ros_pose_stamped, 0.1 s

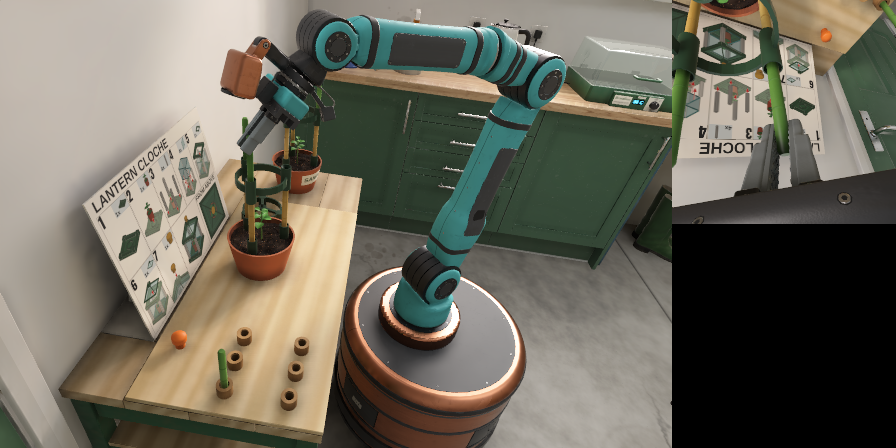R 512 329 336, 51 38 -77, -59 81 0, 11. Camera 282 994 675, 7 -81 -58, -98 -15 10
pose: {position: {x: 0.5124, y: 0.3286, z: 0.3357}, orientation: {x: -0.294, y: 0.894, z: 0.105, w: 0.321}}
gripper: {position: 0.0106}

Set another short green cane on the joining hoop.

pose: {position: {x: 0.5125, y: 0.3286, z: 0.3324}, orientation: {x: -0.294, y: 0.894, z: 0.105, w: 0.321}}
gripper: {position: 0.0003}
